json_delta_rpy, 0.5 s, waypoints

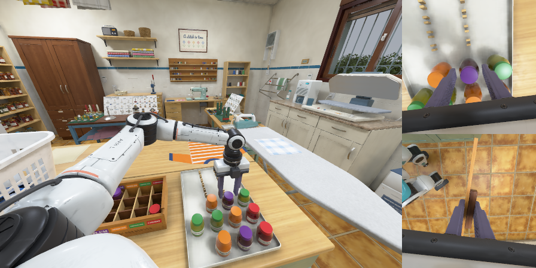R 339 -300 296, 0 -1 -100, 73 -69 0, 19. L 509 283 73, 0 0 -100, 84 -54 0, 58. Base. Head 46 25. Camera 134 66 542, 63 65 -42, 72 -70 0

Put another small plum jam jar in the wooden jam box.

{"right": {"position": {"x": -0.2, "y": -0.1, "z": 0.2}, "grip": 0.00}, "left": {"position": {"x": -0.1, "y": 0.2, "z": 0.3}, "grip": 0.06}, "head": {"pan": -0.1, "tilt": 0.1}}
